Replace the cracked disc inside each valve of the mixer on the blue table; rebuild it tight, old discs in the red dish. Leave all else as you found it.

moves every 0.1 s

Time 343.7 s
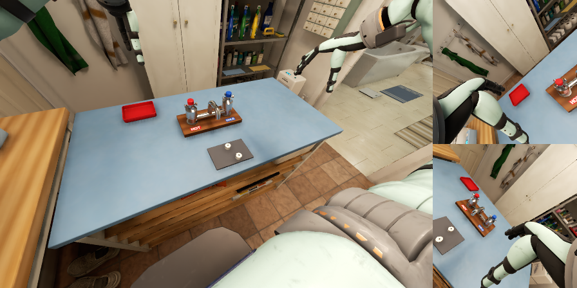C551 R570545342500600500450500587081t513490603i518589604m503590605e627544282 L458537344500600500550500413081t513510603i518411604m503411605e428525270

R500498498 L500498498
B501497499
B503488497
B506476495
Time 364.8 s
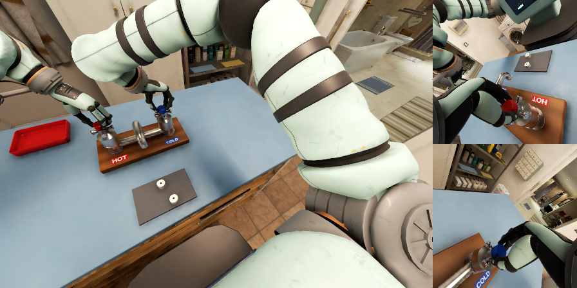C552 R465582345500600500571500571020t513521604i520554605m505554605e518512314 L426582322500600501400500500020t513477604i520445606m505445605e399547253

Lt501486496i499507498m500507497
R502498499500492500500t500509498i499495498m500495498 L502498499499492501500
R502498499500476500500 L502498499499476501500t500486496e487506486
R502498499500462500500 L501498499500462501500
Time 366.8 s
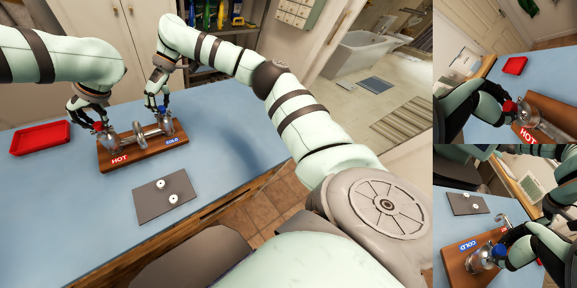C552 R465582344500600500443500418019t513523604i520555605m505555605e542546332 L426582322499600499598501518019t513477604i520446605m504446605e421514260

R501498499500486500500 L501498499501486500500
L501498499500497500500
Rt500510498
Rt500511497
Rt500507498i499495498m500495498 Lt501491498i499504499m500504499
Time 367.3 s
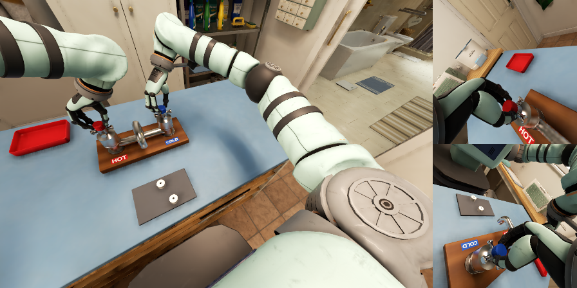C552 R465582344500600500449500414019t512523604i520554605m505555605e538548331 L426582322499600499597501525019t513477604i520446605m504446605e426512262

Rt500501500i500499500m500499500 Lt500499500i500501500m500501500
Rt500499500i500501500m500501500e495505498 Lt500501500i500499500m500499500
Rt500498500i500501500m500501500 Lt500501500i500499500m500499500
R501498499500501500500t500498500i500502500m500502500 L501498499500501500500t500502500i500498500m500498500
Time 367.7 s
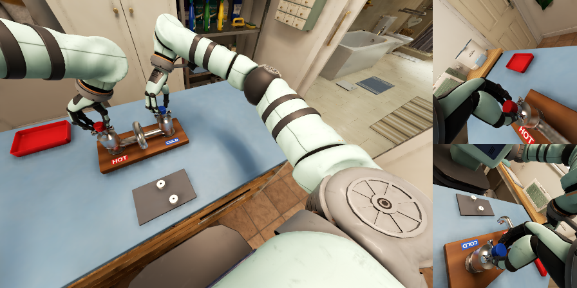C552 R465583345500600500449500414023t512521604i521557606m506557606e537549331 L425583322499600499597501525023t512479605i520444606m504444606e426513262

Rt500497500i500502500m500502500 Lt500502500i500497500m500497500
R500498498500508500500t500494500i500507500m500507499 L500498499500508500500t500506500i500492500m500493500
R500498498500524500500i499507499m500507499e521508504 L500499498500524500500
R501498498500539500500i499504499m500505499 L500499498500538500500m501496500
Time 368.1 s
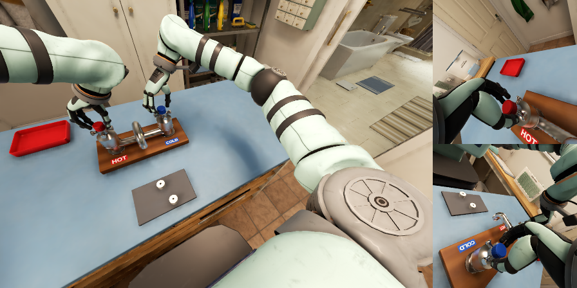C552 R465582344501600500428500430035t512516604i520563605m506564605e542550332 L426582322499600499600501499034t512484605i520437606m504437606e422512259

R501499498500547500500i500501500m500501500 L500498498500547499500
R500498498500551500500 L500498498500551499500
R499498498500552500500 L499499498500552499500
R499498498500552501500 L499499498500552499500
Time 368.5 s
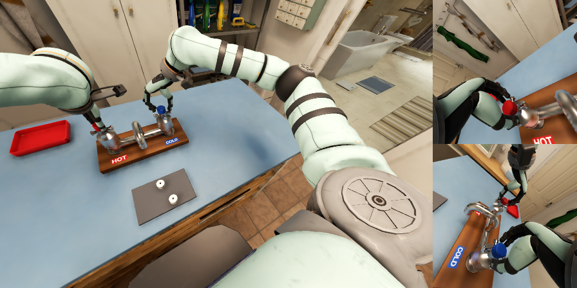C552 R465582345501600500400501491036t512515604i520564605m506564605e558547333 L426582322499600499578500437036t512485605i520436606m505437606e402517248

R500499498500552501500 L499499498500552499500
R500499498500552500500 L499499499500552499500
R500498499500552500500 L499500499500553499500
R500498500500553501500 L499500499500553499500
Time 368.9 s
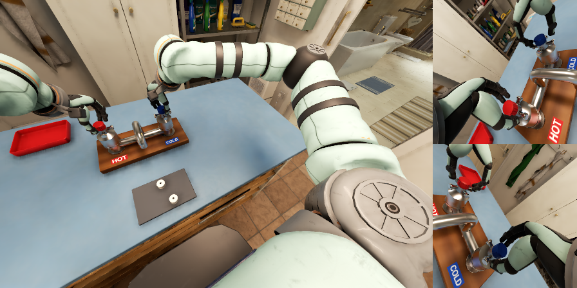C552 R465582344500600499430501572036t512515604i520564605m506564605e558537333 L426582322498600499498499400036t512485605i520436606m505437606e389529236

R500498500501553500500 L500499499499552498500
R500498499501553499500 L500499500499552498500
R500498499500553499500e451470486 L500499500500552498500
R500498500500553499500 L500499499500552499500
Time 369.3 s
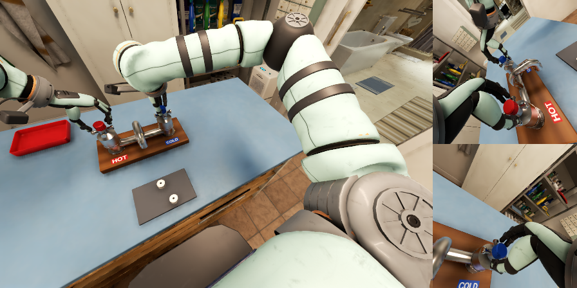C552 R465583345500600499504501600036t512515604i520564605m506564605e541525329 L425582322499600499427498431036t512485605i520436606m505437606e387540237

R501498500501553499500 L501499499500553499500
R501498499501549499500e451480474 L502499499500549499500
R501498498500541499500e457480471 L503498499500541500500e528510534
R501497498500529500500e468483474 L503498499500529501500
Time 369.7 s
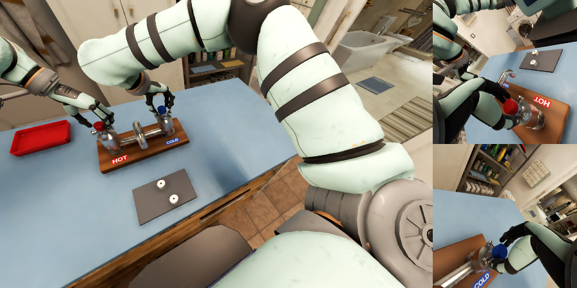C552 R465583345500600500562500579036t512515604i520564605m506564605e521515318 L426582322500600499401500487036t512485605i520436606m505437606e396547250

R501496498500514500500 L502500499500514501500e514506515
hold
hold
hold
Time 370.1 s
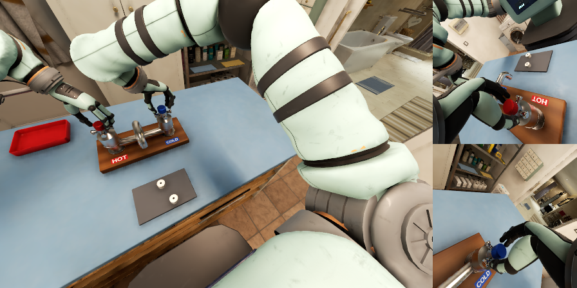C552 R465582344500600500571500571036t512515604i520564605m506564605e517512314 L426582322500600499400500500036t512485605i520436606m505437606e399548254

Rt500505500i500495500m500495500 L501498499t500494500i500506500m500506500
hold
Rt500505500i500494500m500495500 Li500506500m500506500
Rt500504500i500494500m500495500 Lt500495500i499506500m500506500
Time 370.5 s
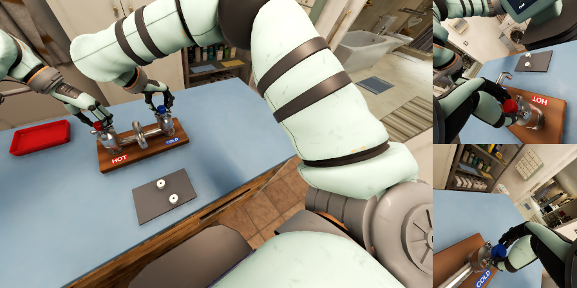C552 R465582344500600500571500571027t512519604i520559605m506559605e517512314 L426582322500600499400500499026t512480605i520442606m505442606e399548254

Rt500504500i500494500m500495500 Lt500496500i500506500m500506500
Rt500504500i500494500m500495500 Lt500496500i500507500m500506500
Rt500501500i499498500m500499500 Lt501497499i500503499m500502499
Rt501507498i499496498m500497498 Lt501491497i499505498m500504497
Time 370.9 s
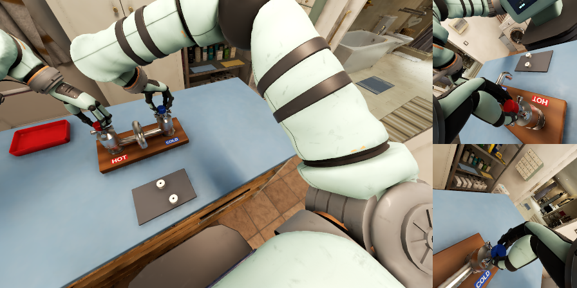C552 R465582344500600500571500571022t512521605i521555606m506556606e517512314 L426582322499600499400499499021t513479605i521445606m506446606e399548254

Rt501513497i498494498m500495498 Lt502485495i498507497m500506496
Rt502515495i499492497m499494497 Lt501485496
R501498499501492500500t502515496i499491498m499493498 L501498498500492500500t501485496i498509497m499507497
R501498499501476500500 L501498498500476500500
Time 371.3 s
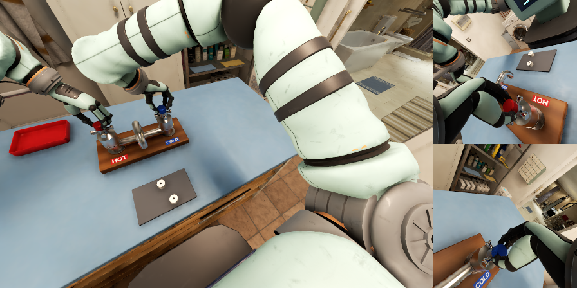C552 R465582344501600500563499578019t513523604i521554605m505555605e518512314 L426582322500600499401499489019t512477604i520445605m505446605e398548252

R501498499500462501500t501514496 L501498498501462501500t502486496
R501498499500453501500 L501498498501453501500i499508498m500507498
R501498499500449500500 L501498499501448500500
R501498499500448500500 L501497499501448500500
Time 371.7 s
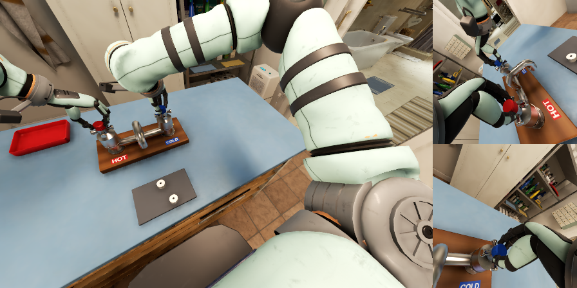C552 R465582344501600500496500600019t513523604i521554606m505555605e535515324 L426582322499600499433498426019t512477604i520446605m505446605e388546239

R501498499499448500500 L501497499501448500500
R501498499499448500500 L501498499501447500500
R501498499500447500500 L502497498501448500500
R501498499500447500500 L502497498501448500500
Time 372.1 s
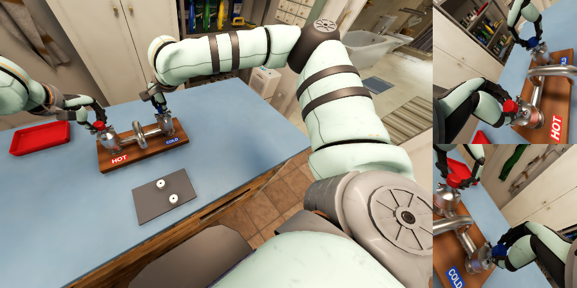C552 R465582344501600501425500566019t513523604i521554606m505555605e555527330 L426582322500600499506499400019t511477604i520446605m505446605e387535235

R501497499499448500500 L501497499501447500500
R502497500499448500500 L501497499500447500500
R501498500499447500500 L502497499500447501500
R501498500499447500500 L502497499500447502500
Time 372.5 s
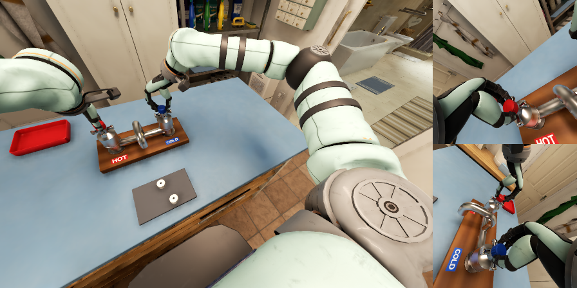C552 R465582345501600501400501491019t514523604i521555606m505555605e560538332 L426582322501600500577500436018t511477604i520446605m505447605e397525246

R501497499499447500500 L501497499500447501500
R501497499499447500500t499513496 L501497499499447501500t504485496
R500497499499451500500i497490497m501492497 L501497499499451501500
R500497499499458499500 L501497499500459501500e544488522
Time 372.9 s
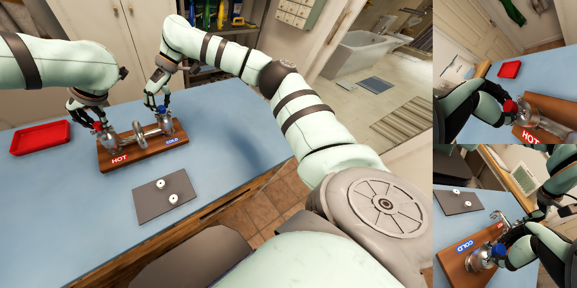C552 R465582345499600500434500425019t513524604i521556606m505556606e546546333 L425582322500600500600500506019t512477604i520446605m505447605e416516258

R500497498500470499500e463507493 L501496499500471501500e538488515
R501498498500486499500 L501496500500486500500e521495508
Le507501504
R501497499
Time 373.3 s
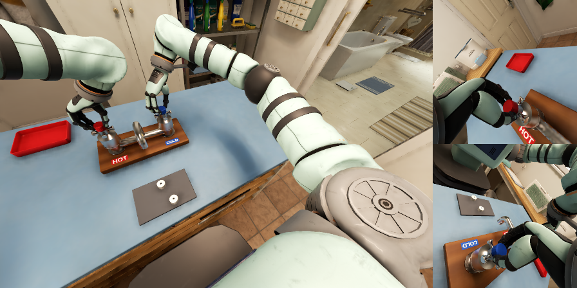C552 R465583345500600500450500414019t513524604i520555606m506556606e537548332 L425583322500600500597500525019t512478604i520446605m505447605e425513262

hold
Rt500507498i499494498m500495498 Lt502492498i499504499m500504499
Rt500501500i500499500m500499500 Lt500499500i500501500m500501500
Rt500499500i500501500m500501500e496505499 Lt500501500i500499500m500499500
R501498499500501500500t500498500i500501500m500501500 L501497499500501500500t500501500i500498500m500498500
Rt500498500i500501500m500501500 Lt501501500i500498500m500498500
